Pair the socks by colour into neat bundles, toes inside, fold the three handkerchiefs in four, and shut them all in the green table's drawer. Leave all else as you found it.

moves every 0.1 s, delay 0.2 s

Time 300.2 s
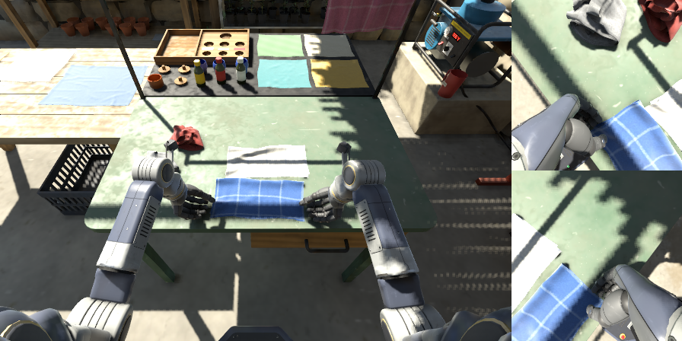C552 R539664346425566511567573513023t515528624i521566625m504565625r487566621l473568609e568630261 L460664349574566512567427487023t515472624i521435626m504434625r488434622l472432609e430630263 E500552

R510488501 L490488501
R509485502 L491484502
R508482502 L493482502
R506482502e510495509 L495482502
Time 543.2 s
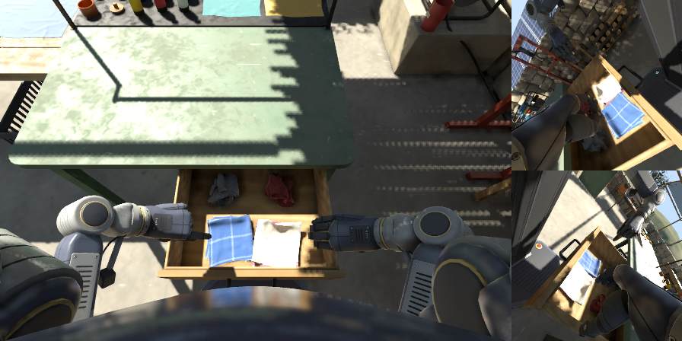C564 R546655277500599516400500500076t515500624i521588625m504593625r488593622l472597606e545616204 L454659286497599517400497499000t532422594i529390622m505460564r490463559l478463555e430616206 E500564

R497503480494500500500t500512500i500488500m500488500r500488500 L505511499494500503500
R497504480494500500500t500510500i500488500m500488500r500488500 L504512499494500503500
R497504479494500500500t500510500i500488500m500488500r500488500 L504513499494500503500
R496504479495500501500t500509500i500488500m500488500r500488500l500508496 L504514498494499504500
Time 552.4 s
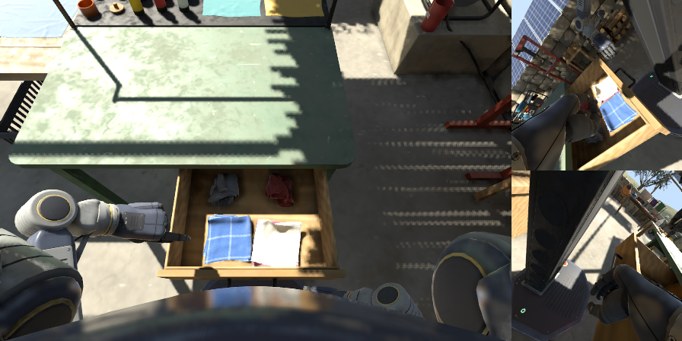C564 R538688241500600500400500500011t515534624i521560626m504560625r488560622l472563609e538597187 L442652283500599514400500500000t532422594i529390621m505460564r490463559l478463555e433619209 E500564

R500500504501500500500
R500500505
R500501505
R501501506501500500500
R501500507
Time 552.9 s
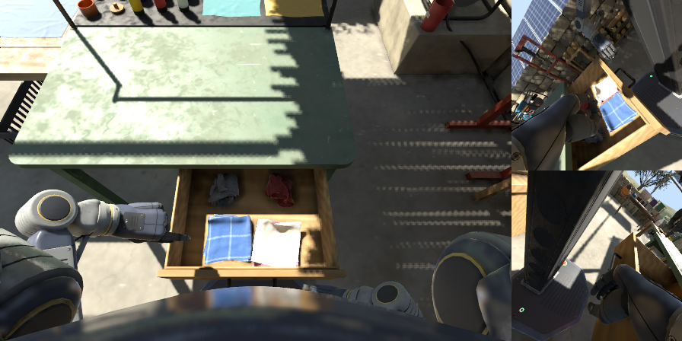C564 R538688242500600501400500500011t515534624i521560626m504560625r488560622l472563609e538598188 L443652283500599514400500500000t532422594i529390621m505460564r490463559l478463555e433618209 E500564

R500500507501500500500
R500501508501500500500
R500501508502500500500e498505505
R500501509
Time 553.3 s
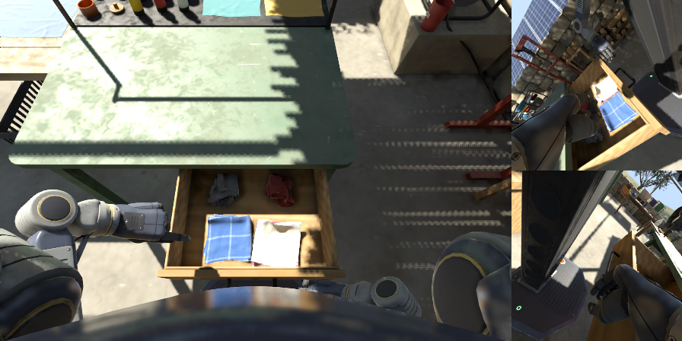C564 R538689245500600502400500500011t515534624i521560626m504560625r488560622l472563609e539600189 L443652283500599514400500500000t532422594i529390621m505460564r490463559l478463555e433618209 E500564

R500501510502500500500
R500501512502500500500
R500501512502500500500 L500500501
R500501514502500500500l498500501
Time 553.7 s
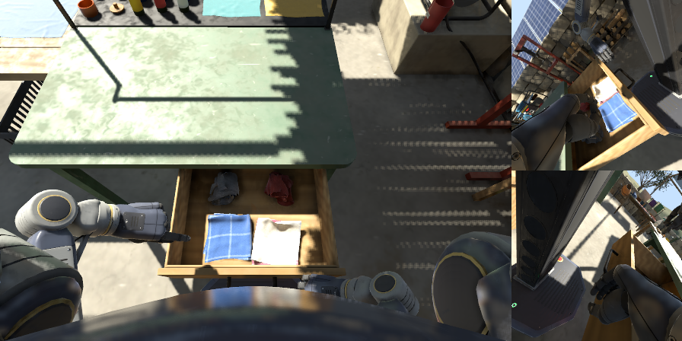C564 R538689249500600505400500500011t515534624i521560626m504560625r488560622l474562609e538602191 L443652283500599514400500500000t532422594i529390621m505460564r490463559l478463555e433618209 E500564

R500501514502500500500l497500501
R500501514502501500500
R501502515502501500500l497500500
R501502516502500500500
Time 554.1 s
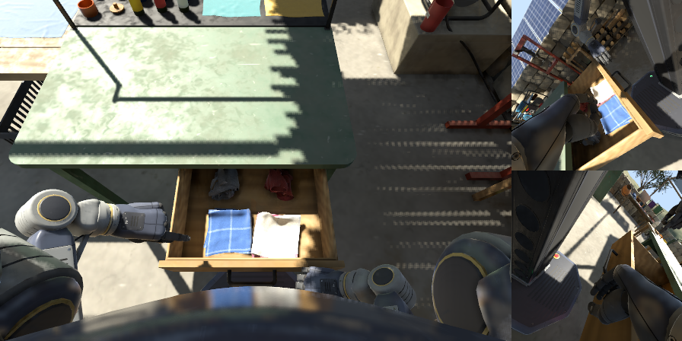C564 R537690254500600509400500499011t515534624i521560626m504560625r488560622l473563610e539605192 L442652283500599514400500500000t532422594i529390621m505460564r490463559l478463555e433619209 E500564

R501502517503500500500
R501502517503501500500
R501502517503501500500
R501502518503501500500
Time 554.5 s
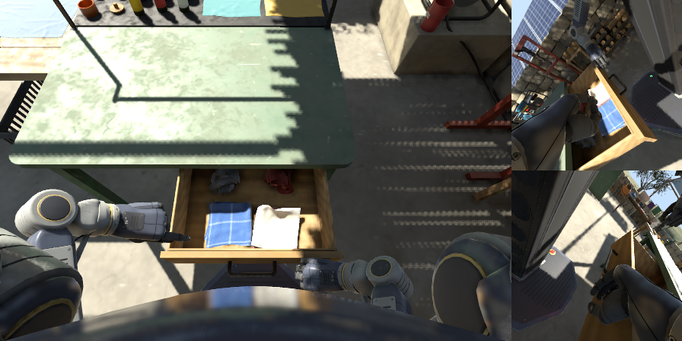C564 R537690261500599513400500499011t515534624i521560626m504560625r488560622l472563610e540608195 L442652283500599514400500500000t532422594i529390621m505460564r490463559l478463555e433619209 E500564

R500502520503500500500
R500502521504500500500l498499499e499509511
R501503522504501500500
R501503523505501500500
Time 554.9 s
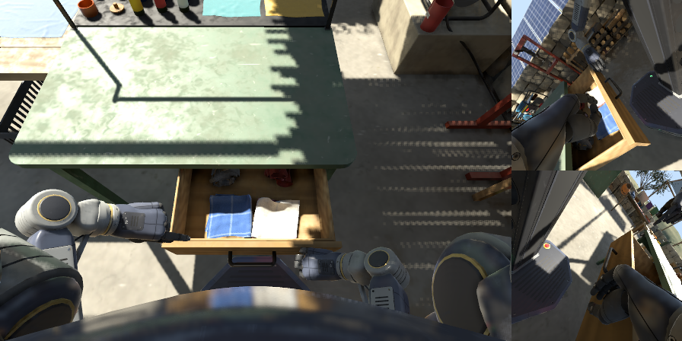C564 R537691269500598519400500499011t515534624i521560626m504560625r488560622l473562609e541612199 L442652283500599514400500500000t532422594i529390621m505460564r490463559l478463555e433618209 E500564

R501503524505500500500l497500500
R500503524505500500500
R500502524506501500500l496500500
R501503524506501500500
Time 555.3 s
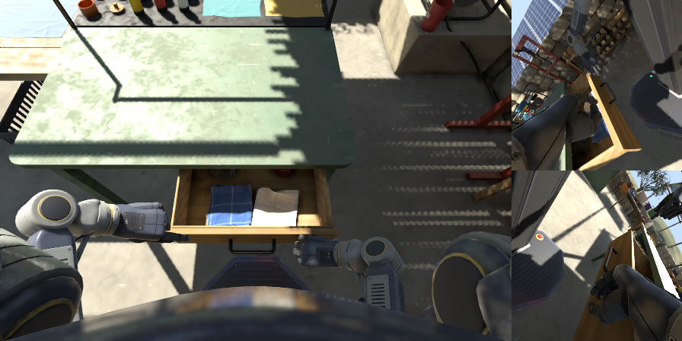C564 R538692277500597525400500499011t515534624i521560626m504560625r488560622l473562608e542615203 L442652283500599514400500500000t532422594i529390621m505460564r490463559l478463555e433619209 E500564

R501503524505500500500l497500501
R501502524505500500500
R500502523505501500500
R500503522505501500500
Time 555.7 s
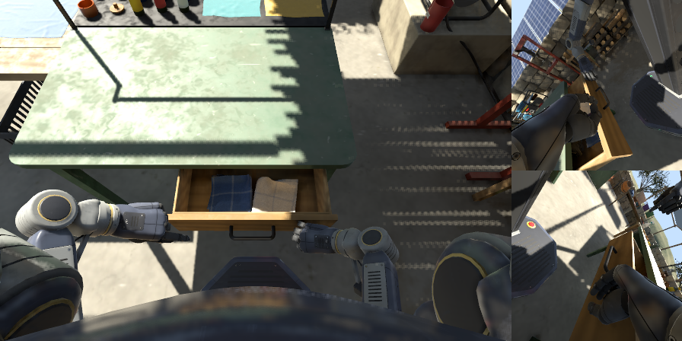C564 R537694288500594533400500499011t515534624i521560626m504560625r488560622l472562609e543618208 L442652283500599514400500500000t532422594i529390621m505460564r490463559l478463555e433619209 E500564

R501503521505500500500
R501502519504500500500l497501500
R501502518503501500500
R500502518503500500500
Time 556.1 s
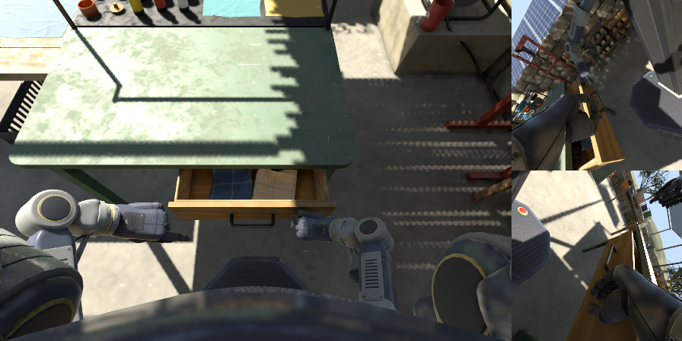C564 R537695299500591542400500499011t515534624i521560626m504560625r488560622l472562609e545622214 L442652283500599514400500500000t532422594i529390621m505460564r490463559l478463555e433619209 E500564

R500502517503500500500
R500502517503500500500
R501502516503500500500
R501502515503501500500
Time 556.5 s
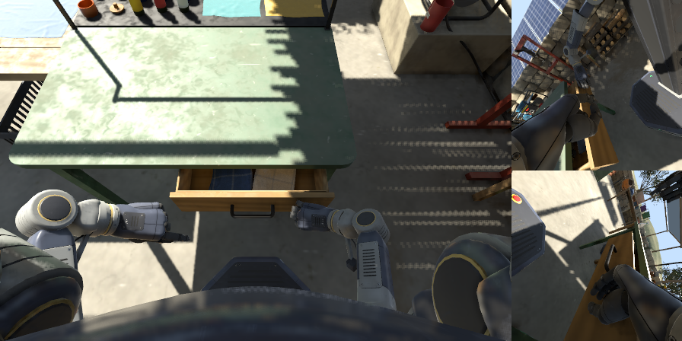C564 R537695306500589546400500499011t515534624i521560626m504560625r488560622l472561609e546624218 L442652283500599514400500500000t532422594i529390621m505460564r490463559l478463555e433619209 E500564

R500501514503501500500l496501501
R500501514503500500500
R500501514502500500500
R501501513502500500500l496501500
